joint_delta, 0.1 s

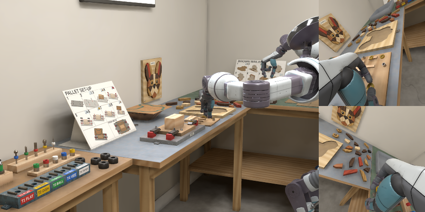R joints -25 98 86 135 81 -83 53, 569 -333 224, -1 0 -100, 100 -1 -1, 14, tips 22 34 153, 23 82 155, 8 55 93. L joints 140 94 -106 129 90 -50 -3, 572 382 42, 4 -2 -100, -80 60 -4, 5, tips 25 -39 133, 27 -75 136, 9 -54 83. Torso joints 287. Base. Camera -807 2355 555, 65 -74 -18, -75 -66 -1

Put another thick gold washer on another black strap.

R502501502500502498500501t500500500i500500500m500500499 L540530531494524439514495t500495498i500505497m500500497 T498 B500500500
